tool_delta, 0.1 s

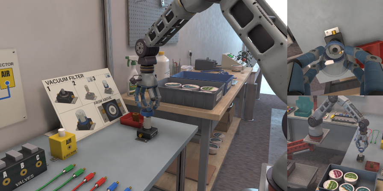R 13 303 912, -1 100 -1, -70 0 72, 40, tips 19 -29 146, 18 27 146, -18 26 146, -18 -29 146. Camera 451, 0 27 96, 100 1 0

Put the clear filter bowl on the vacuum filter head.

R497500503499499499485t499529488i500457478m500457478r500545477
